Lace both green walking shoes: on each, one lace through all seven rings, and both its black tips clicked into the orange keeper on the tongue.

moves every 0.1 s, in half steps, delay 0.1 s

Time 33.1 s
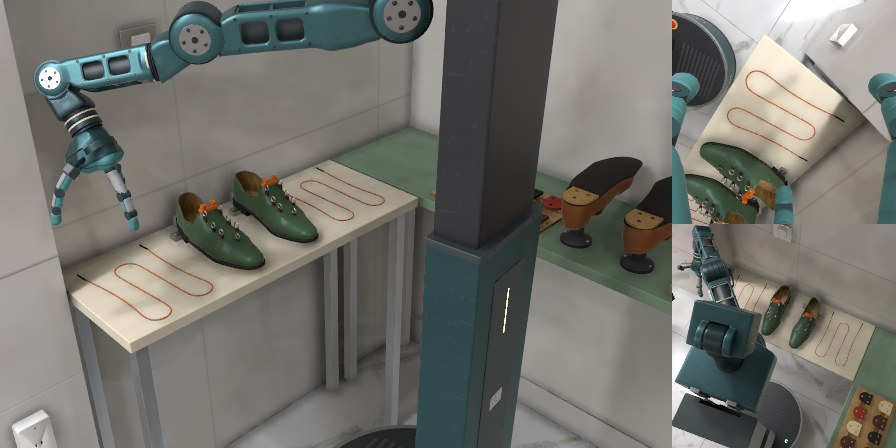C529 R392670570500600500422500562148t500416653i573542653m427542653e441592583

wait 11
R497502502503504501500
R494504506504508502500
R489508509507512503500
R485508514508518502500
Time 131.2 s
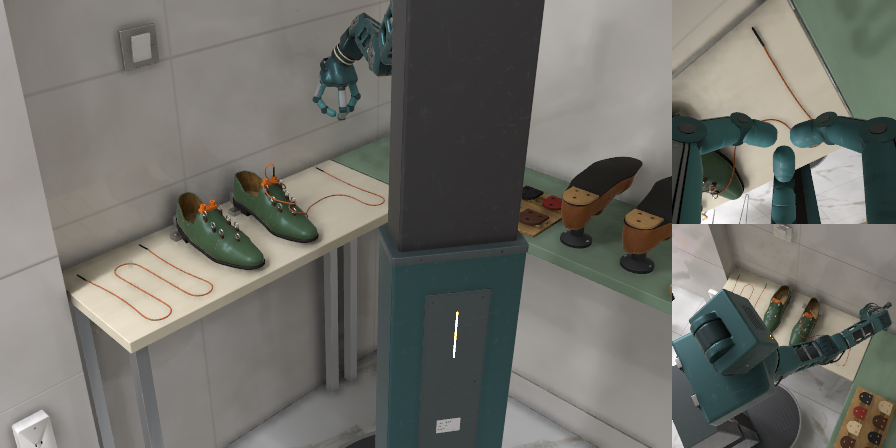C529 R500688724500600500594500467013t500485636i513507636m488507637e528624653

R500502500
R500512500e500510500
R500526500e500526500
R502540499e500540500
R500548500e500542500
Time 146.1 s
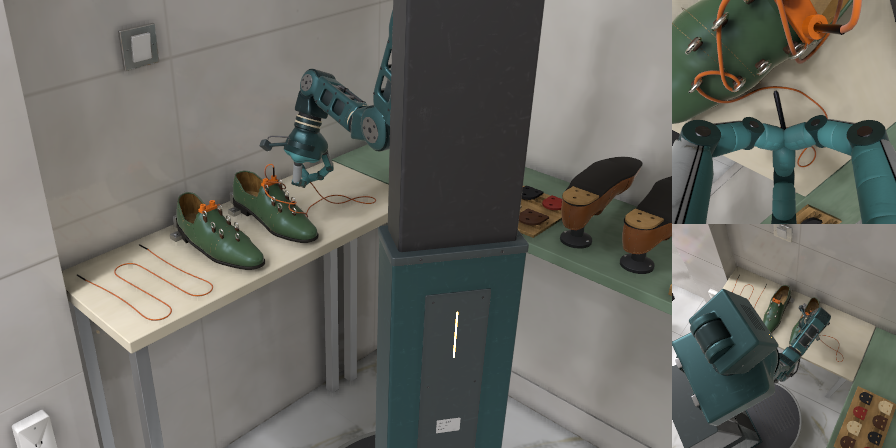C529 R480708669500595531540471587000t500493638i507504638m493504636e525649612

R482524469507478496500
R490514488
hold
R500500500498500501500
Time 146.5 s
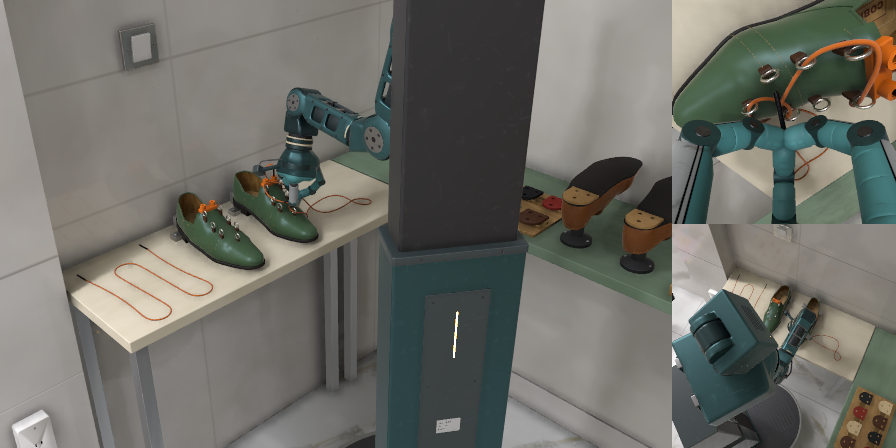C529 R476713661498593537522465591000t500493638i507504638m493504636e525650607

hold
Rt500507495i492495494m506497495
R500500500
R496502498
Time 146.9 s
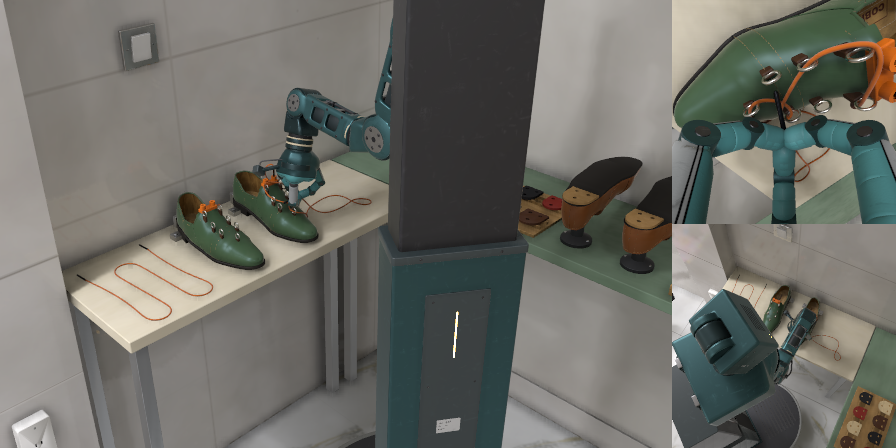C529 R476713661497593536522465591000t500493638i507504638m493504636e525650607

R491506494497502499500
R484506489
R478506488
R474506489
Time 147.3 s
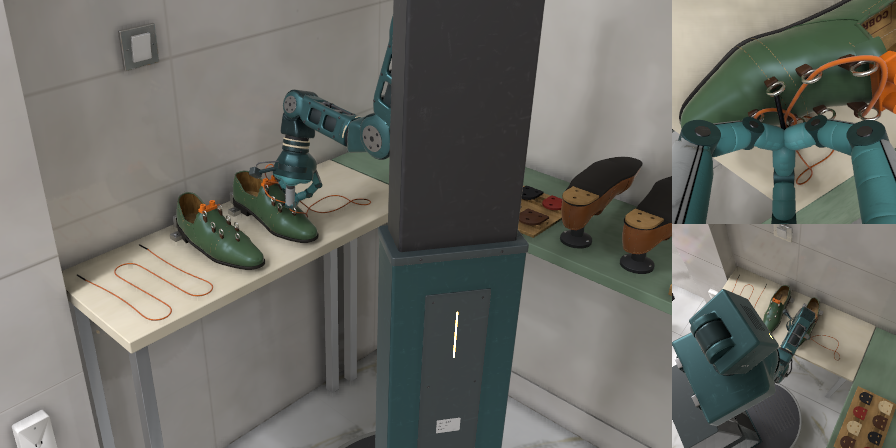C529 R474714660498594535523467591000t500493638i507504638m493504636e524649607

R476506489
R484502494
hold
hold
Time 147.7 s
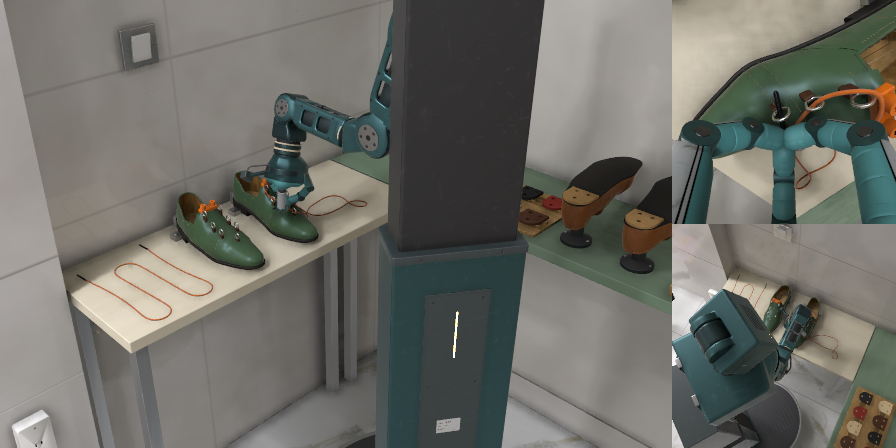C529 R470715658498594535523466591000t500493638i507504638m493504636e522649608

hold
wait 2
Rt500504496i494497495m504498496
Rt500498497i500500497m499501498
Rt500493499i505503499m495503500
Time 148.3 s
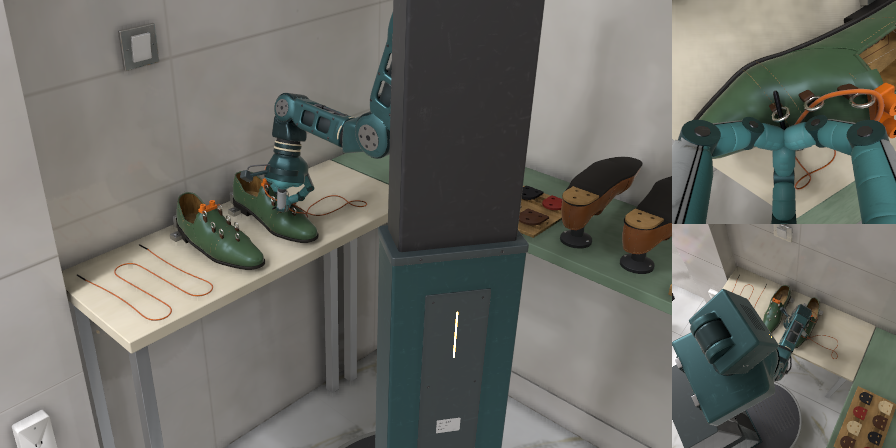C529 R470715658498594535523467592000t500493637i507504637m493504636e522649608

R502490496t500493500i506503500m494503501
R505478492
R503470491
R503470491
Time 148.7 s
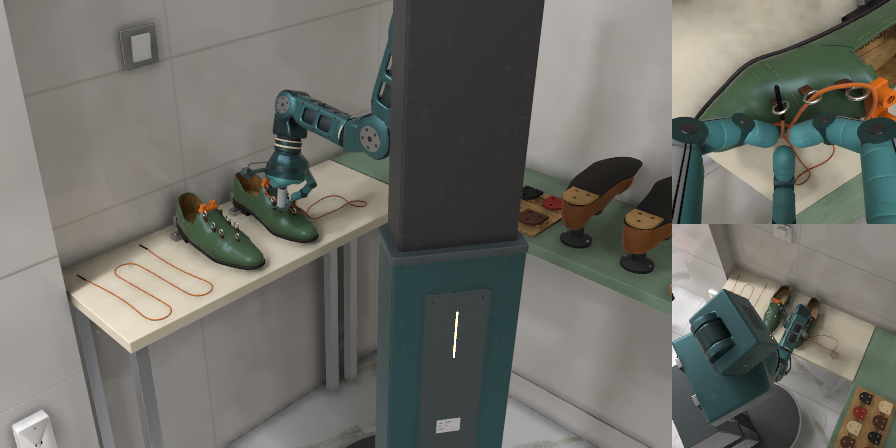C529 R471712657498594535522467592012t500486637i512507637m488507636e523649607

R501480494
hold
hold
hold
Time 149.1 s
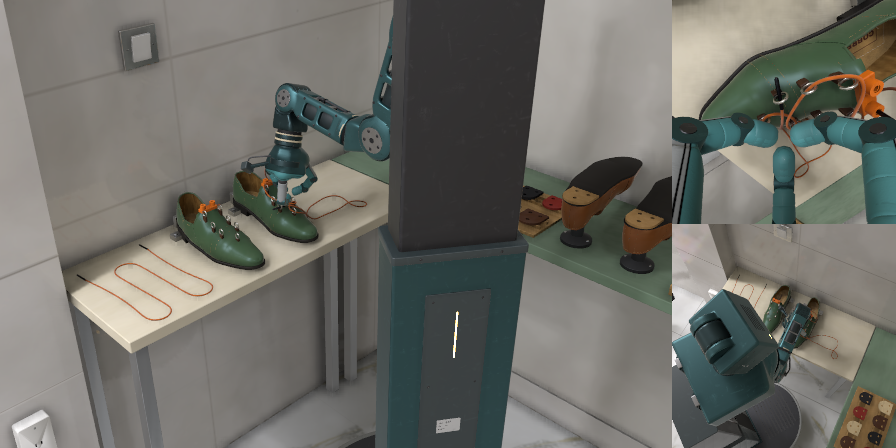C529 R471709656498594535522467592013t500485637i513507637m487507637e524650606

hold
hold
hold
hold
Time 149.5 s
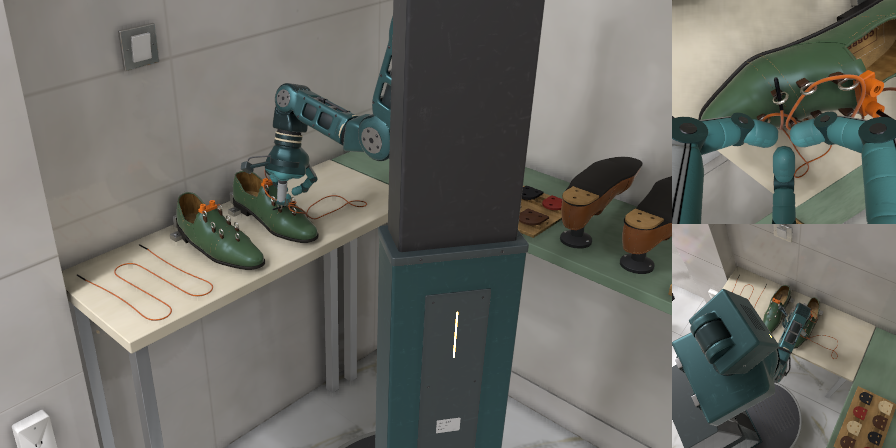C529 R471709656498594535522467592013t500485637i513507637m487507637e523650606

R494502494508512505500t500499500i501500500m499501500
R486508490518526510500
R476516485528546518500t500499500
R466522484536564527500
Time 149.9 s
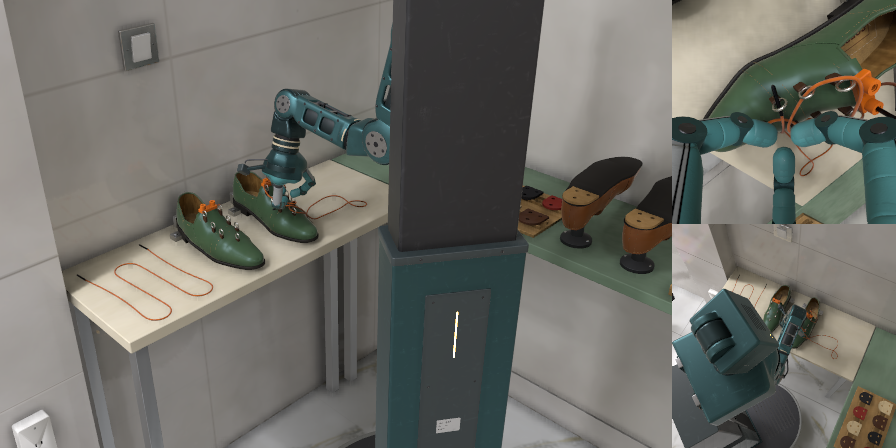C529 R469710655499591542535461585015t500485637i513508637m486508637e525650603

R462524482538572537500
R463522483538568544500
R474522493533552543500
R483524504525534539500
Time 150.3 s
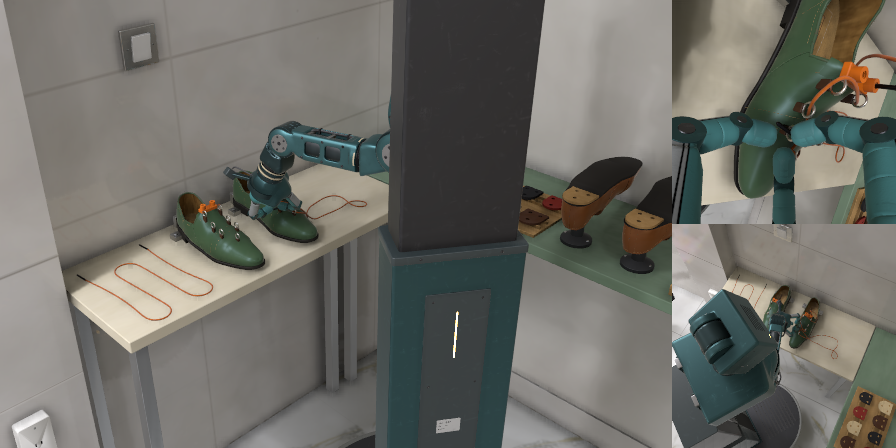C529 R462714653503577564578458546015t500484637i514508637m486508637e531652595

R498522511515516524500
R505514516507504510500
R508508512
Rt500503500i497498500m503499500
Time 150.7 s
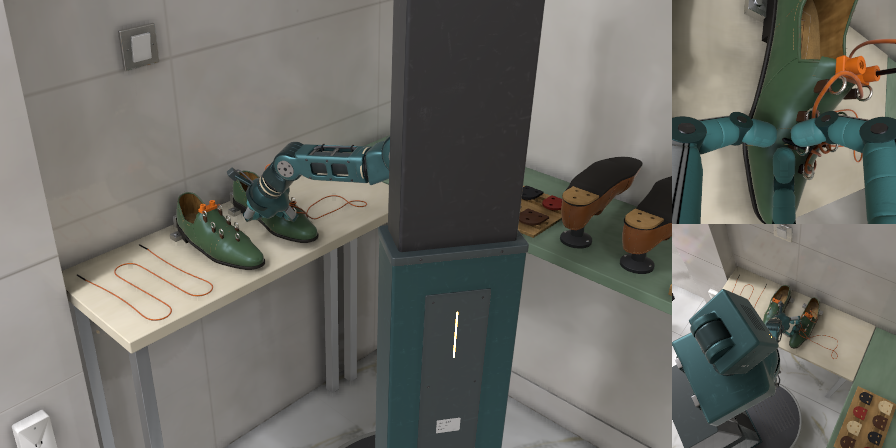C529 R461718655500571570588466534015t500484637i514508637m486508637e534652593

Rt500505500i495497500m504497500
Rt500505500
Rt500505500i495497500m505497500
Rt500505500i495497500m505497500
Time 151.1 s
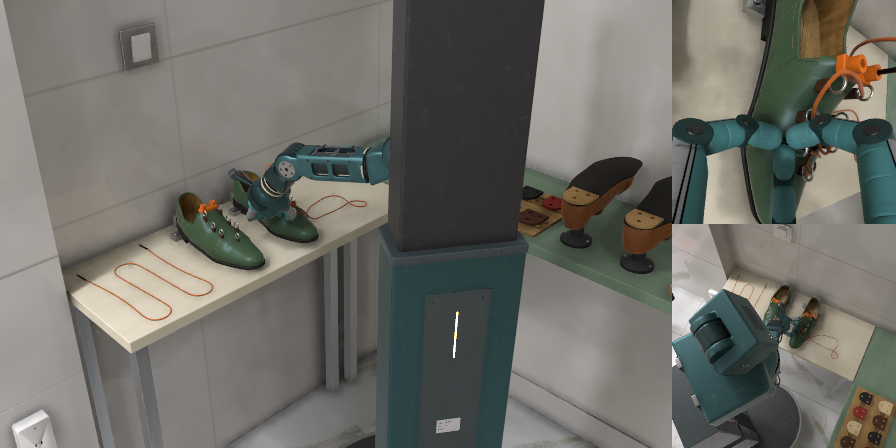C529 R462718655500571570588466534006t500489637i509505637m490506637e534652593

Rt500505500i495497500m505497500
Rt500502498i496498496m504498497
Rt500502497i495497495m504497495
hold
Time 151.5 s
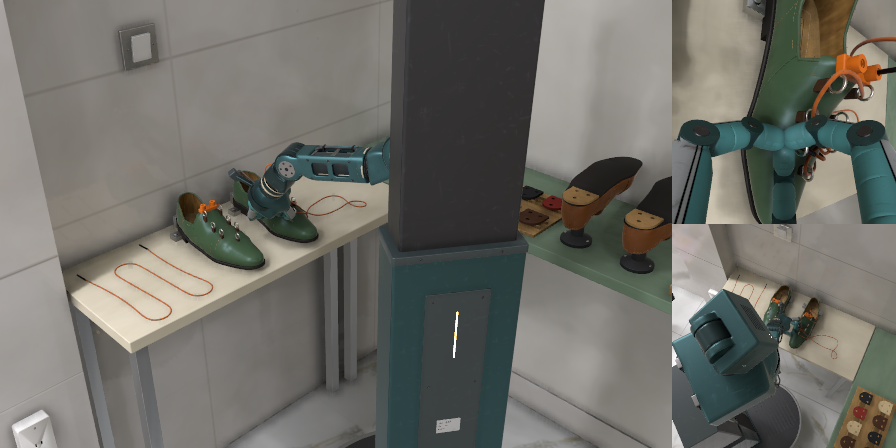C529 R462718655500571570588466534000t500492637i507504638m492505638e534652593

hold
R497500499
R490500495498500501500
R480502491498498504500
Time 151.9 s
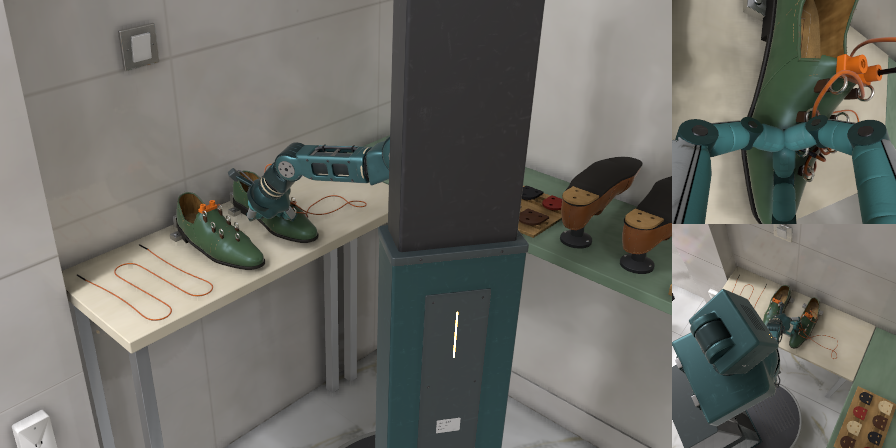C529 R461718655500571570588466534000t500493636i507504637m492505637e534652593

R474504489498496504500
R474504489498496504500
R483500492
hold
